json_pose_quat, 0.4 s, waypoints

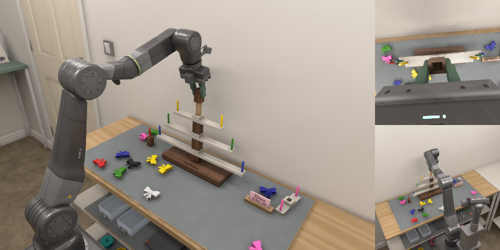R 663 -102 365, 35 0 -94, 0 -100 0, 32. Base. Camera -161 -703 773, 69 55 -48, 63 -78 2
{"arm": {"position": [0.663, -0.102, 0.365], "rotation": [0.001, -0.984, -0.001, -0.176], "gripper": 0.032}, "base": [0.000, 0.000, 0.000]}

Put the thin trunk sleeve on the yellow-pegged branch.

{"arm": {"position": [0.663, -0.103, 0.323], "gripper": 0.022}}
